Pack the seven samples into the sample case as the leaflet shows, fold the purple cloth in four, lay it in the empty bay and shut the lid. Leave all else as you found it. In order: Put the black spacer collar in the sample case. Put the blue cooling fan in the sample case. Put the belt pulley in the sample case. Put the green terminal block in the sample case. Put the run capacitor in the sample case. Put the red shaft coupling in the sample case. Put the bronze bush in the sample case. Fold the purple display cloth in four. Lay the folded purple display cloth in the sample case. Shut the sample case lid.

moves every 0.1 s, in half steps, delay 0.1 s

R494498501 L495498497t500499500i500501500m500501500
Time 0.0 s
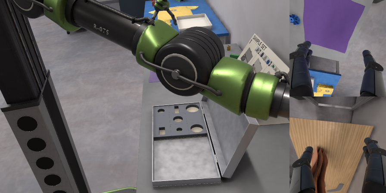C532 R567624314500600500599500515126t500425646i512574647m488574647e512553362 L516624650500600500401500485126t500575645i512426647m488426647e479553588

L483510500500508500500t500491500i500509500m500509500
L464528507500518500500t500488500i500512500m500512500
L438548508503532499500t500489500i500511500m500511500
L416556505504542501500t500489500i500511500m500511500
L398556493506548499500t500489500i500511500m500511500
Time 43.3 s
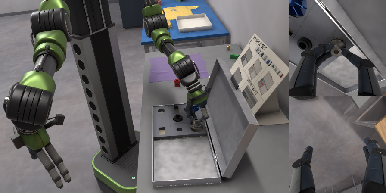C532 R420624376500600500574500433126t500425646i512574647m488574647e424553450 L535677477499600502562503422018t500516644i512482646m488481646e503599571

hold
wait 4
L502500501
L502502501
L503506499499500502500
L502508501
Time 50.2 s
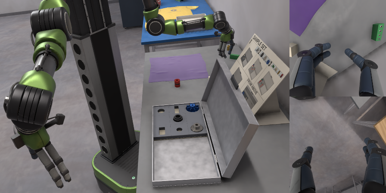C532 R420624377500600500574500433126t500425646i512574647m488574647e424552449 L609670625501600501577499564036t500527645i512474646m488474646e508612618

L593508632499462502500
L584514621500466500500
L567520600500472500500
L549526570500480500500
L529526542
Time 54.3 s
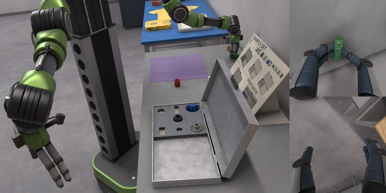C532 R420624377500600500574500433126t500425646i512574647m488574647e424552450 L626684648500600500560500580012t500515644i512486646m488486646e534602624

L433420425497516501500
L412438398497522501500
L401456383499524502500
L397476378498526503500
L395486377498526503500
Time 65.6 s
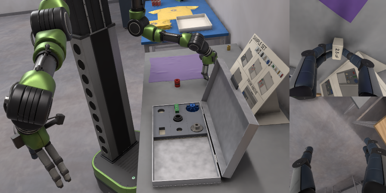C532 R420624377500600500574500433126t500425646i512574647m488574647e424552449 L575687581508598481592500538018t500517644i512482646m488482646e480613624

Lt500477489
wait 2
L494468501500502500500
L483440496
L460416470500506500500
L434418440499510502500
L415438408499514502500
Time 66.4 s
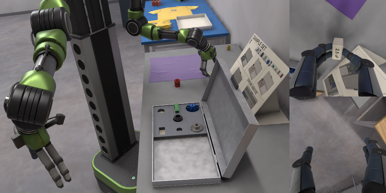C532 R420624377500600500574500433126t500425646i512574647m488574647e424552449 L569676576508598481593500536018t500517644i512482646m488482646e476612627

L409460389498514503500
L404478378498516503500
L405488374498516503500
L403492373498516503500
L403492373499516504500
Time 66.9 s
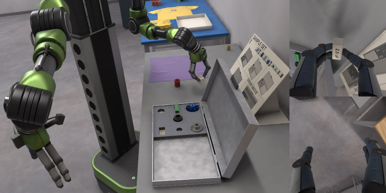C532 R420624377500600500574500433126t500425646i512574647m488574647e424552449 L550670552505598480597501526018t500517644i512482646m488482646e482613630

L403490373499516504500
L403490373498516506500
L403490373497516505500
L403490373498516503500
L403490373499516504500
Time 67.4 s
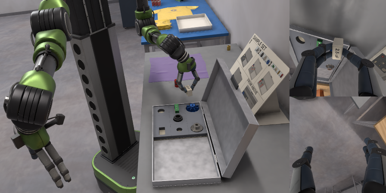C532 R420624377500600500574500433126t500425646i512574647m488574647e424552450 L530668525500598479599503515018t500517644i512482646m488482646e490614618

L403490373499516504500
L403490373499516504500
L403490373499516504500
L405494374498514503500
L407502378498514503500
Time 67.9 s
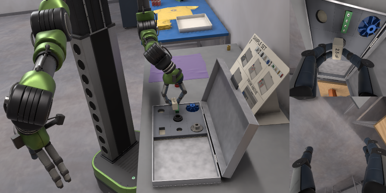C532 R420624376500600500574500433126t500425646i512574647m488574647e424552450 L510667497496598480600505503018t500517644i512482646m488482646e491611595

L417520392498512503500
L430536411499512504500
L455548442
L476548469
L491534492
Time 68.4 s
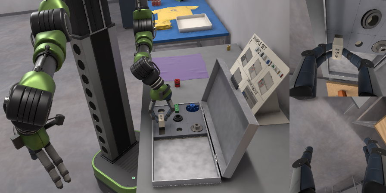C532 R420624376500600500574500433126t500425646i512574647m488574647e424553450 L497674479493598480600507497018t500517644i512482646m488482646e488604577

L497516501
Lt500478490i500522490m500522490
hold
hold
hold
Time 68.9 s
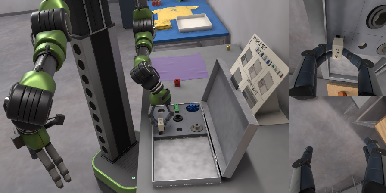C532 R420624376500600500574500433126t500425646i512574647m488574647e424553450 L496677479493598480600507496018t500517644i512482646m488482646e487603576

hold
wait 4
L501500503498502499500
L502502501499502497500
L502506501499502497500
L502510501499502497500
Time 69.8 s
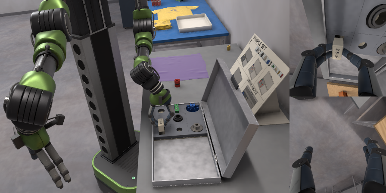C532 R420624376500600500574500433126t500425646i512574647m488574647e424552450 L497677479493598479600506496018t500517644i512482646m488482646e487603576

L502512501
L502514504
L501512503
L502512504
L501512503
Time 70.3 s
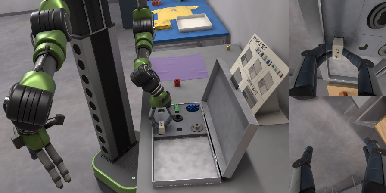C532 R420624376500600500574500433126t500425646i512574647m488574647e424552450 L497680479494598479600505495018t500517644i512482646m488482646e487603575

L501512503
L499514502
L501514503
L501512503
L501510503
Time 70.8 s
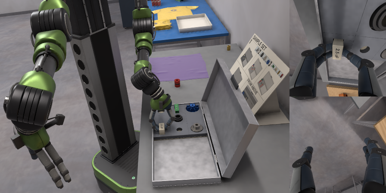C532 R420624376500600500574500433126t500425646i512574647m488574647e424552450 L497684479494598479600505495018t500517644i512482646m488482646e487602574

hold
L501504503
L501498503
hold
hold
hold
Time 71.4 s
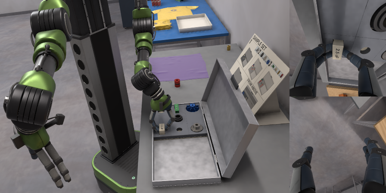C532 R420624377500600500574500433126t500425646i512574647m488574647e424552450 L497684479494598479600505495018t500517644i512482646m488482646e487602574

hold
hold
R507536517495508497500t500507500i500493500m500493500 Lt500487495i500513495m500513495
R516578526490518493500t500512500i500488500m500488500 Lt500499500i500501500m500501500
R526622540485528490500t500511500i500489500m500489500 Lt500501500i500499500m500499500
R533638547482532488500t500511499i500490499m500490499 Lt500502500i500497500m500497500
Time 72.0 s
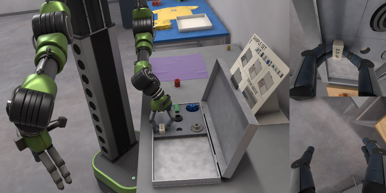C532 R421632378502600497570497428114t500434646i512565647m488565647e424561453 L497684479494598479600505495020t500519644i512482646m488482646e487602574

R538646561480536486500t500511500i500489500m500489500 Lt500502500i500497500m500497500
R544646569480536486500t500511500i500489500m500489500 L501494506
R550638583480538486500t500512500i500488500m500488500 L509472516t500501499i500498500
R555628593480536486500t500511500i500489500m500489500 L519448532500496500500t500504500i500496500m500496500
R559614609482536488500t500511500i500489500m500489500 L541438567500490500500t500505501i500496501m500496500
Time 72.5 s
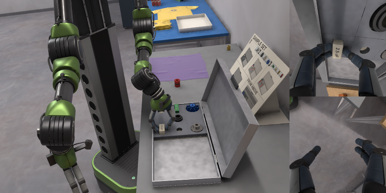C532 R430662390508598482548481415082t500450646i512549647m488549647e424587472 L498682480494598479600505495026t500521644i512478646m488478646e488604577

R564598622484534489500t500512500i500488500m500488500 L563444599500484500500t500505501i500496500m500496500
R567578636486530488500t500512500i500488500m500488500 L579462625500480500500
R568556644489528488500t500503500i500497500m500497500 L587478635500478500500i500498500
R568532651492524487500t500513497i500490498m500490498 L589492639503478499500t500502500
R569514654495520487500t500503499i500498499m500498499 L589500639503478499500
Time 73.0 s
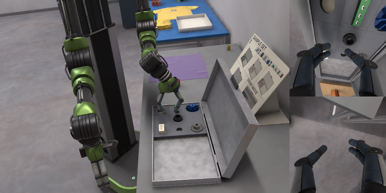C532 R444680416510595470525468409055t500464646i512535647m488535647e423607503 L512673501496598478600505507035t500526645i512474646m488474646e491612600

R566496655496516488500t500513497i500490498m500490498 L588506636503478499500
R565482656499512487500t500498501i500500501m500500501 L587508638501478498500
R565474656501510488500 L589508639501478498500
R566470655502510489500 L589508639501478498500
R566472655504510491500 L587506638501478498500
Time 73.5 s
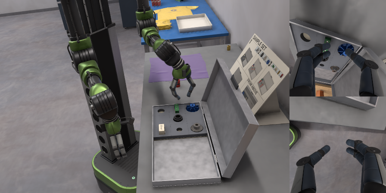C532 R458678449515593467512465407044t500469645i512530646m488530646e417613533 L530674530499598479597505522037t500528645i512474646m488474646e489614622

R567474653505512493500 L587506638503478499500
R570476653506512495500 L587504638503478499500
R570478653506512495500 L586504637503478499500
R573480652508512496500 L586502637501478498500
R573482652508512496500 L586502637502478497500
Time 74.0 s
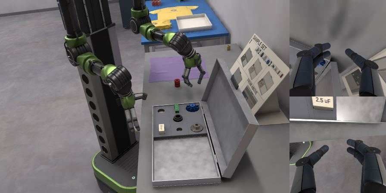C532 R472673481515593468502467406046t500468645i512531647m488531647e406613547 L549675558502598480593506537037t500528645i512474646m488474646e479612632

R575484652509512497500 L586500639502478497500
R575486652511512498500 L587500638504478498500
R576488650514512500500 L586498639504480498500
R579490649516514501500 L586498639504480498500
R580492648515514503500 L586498639504480498500
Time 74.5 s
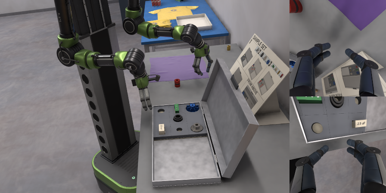C532 R487670512512595473493473404046t500468645i512531647m488531647e400612543 L567675587505598481586505551037t500528645i512474646m488474646e472612627

R582494649517514504500 L586496639502480497500
R584496650518514505500 L585494641502480497500
R585498648519514504500 L584494643502480497500
R585498648519514504500 L584494643502480497500
R585500648519514504500 L582494642502480497500
